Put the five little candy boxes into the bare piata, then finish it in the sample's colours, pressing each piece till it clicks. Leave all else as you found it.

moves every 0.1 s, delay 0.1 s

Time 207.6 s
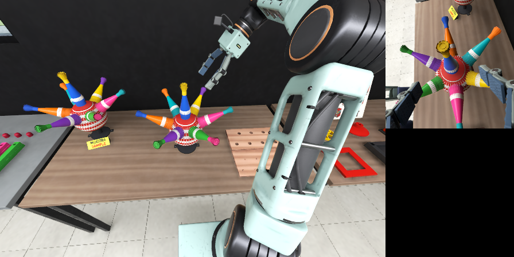C545 R515565384442581490483500599110e548516304

R501498501
hold
hold
hold
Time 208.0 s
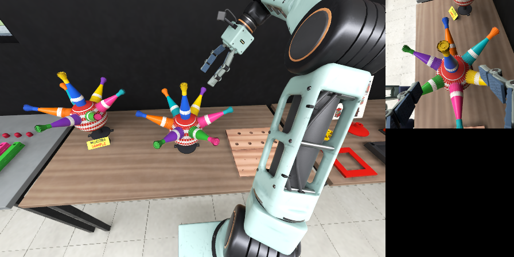C545 R515564384442581489483501599110e549516305

hold
hold
hold
hold
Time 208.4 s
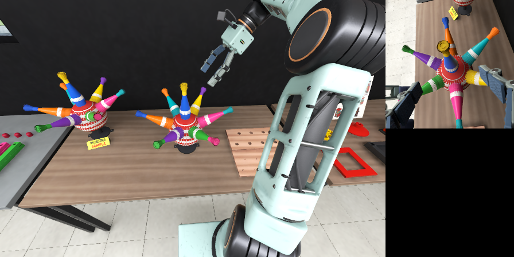C545 R515564384442581490483501599110e549516305

hold
hold
hold
hold
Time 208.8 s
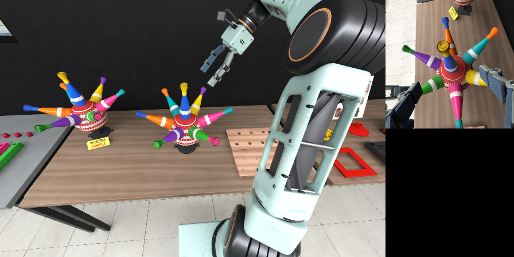C545 R515564384442581490483501599110e549516305

done
